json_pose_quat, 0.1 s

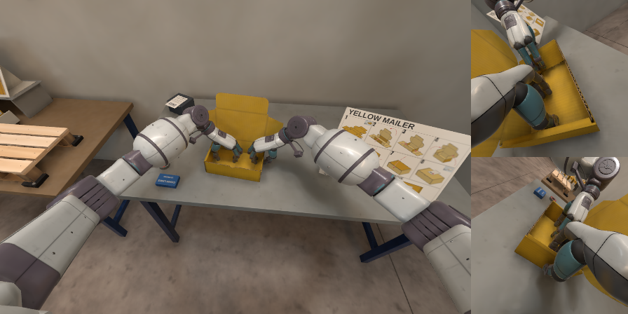R 704 -80 844, 8 2 -100, 14 99 3, 22, tips 22 41 151, 30 83 155, 6 83 154. L 728 83 823, 0 0 -100, 0 100 0, 57, tips 22 -20 153, 30 -97 155, 6 -97 154. Base. Head 3 49. Camera 154 5 1498, 65 4 -76, 6 -100 0
{"right": {"position": [0.704, -0.080, 0.844], "rotation": [0.041, 0.073, 0.996, 0.014], "gripper": 0.022, "thumb": [0.022, 0.041, 0.151], "index": [0.030, 0.083, 0.155], "middle": [0.006, 0.083, 0.154]}, "left": {"position": [0.728, 0.083, 0.823], "rotation": [0.000, 0.000, 1.000, -0.001], "gripper": 0.057, "thumb": [0.022, -0.020, 0.153], "index": [0.030, -0.097, 0.155], "middle": [0.006, -0.097, 0.154]}, "base": [0.000, 0.000, 0.000], "head": [0.060, 0.859]}

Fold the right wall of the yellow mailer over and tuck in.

{"right": {"position": [0.705, -0.085, 0.841], "rotation": [0.039, 0.074, 0.996, 0.025], "gripper": 0.005, "thumb": [0.023, 0.050, 0.149], "index": [0.030, 0.068, 0.151], "middle": [0.006, 0.077, 0.152]}, "left": {"position": [0.727, 0.086, 0.805], "rotation": [0.000, -0.002, 1.000, 0.015], "gripper": 0.063, "thumb": [0.023, -0.017, 0.153], "index": [0.029, -0.104, 0.155], "middle": [0.006, -0.098, 0.155]}}
